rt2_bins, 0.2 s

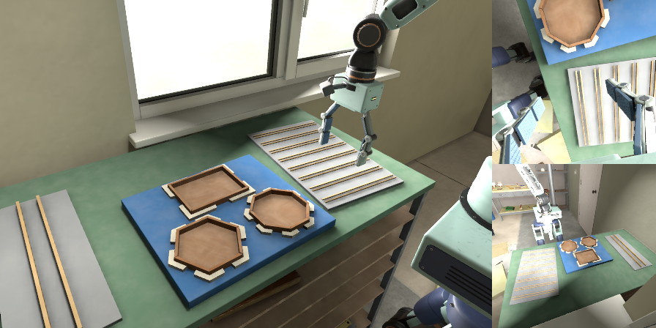R 387 -39 184, 1 2 -100, 100 -9 1, 107. Base. Camera -1 645 620, 61 -57 -55, -66 -75 4

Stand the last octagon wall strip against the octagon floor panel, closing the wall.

0 128 126 129 128 128 128 0 128 128 128
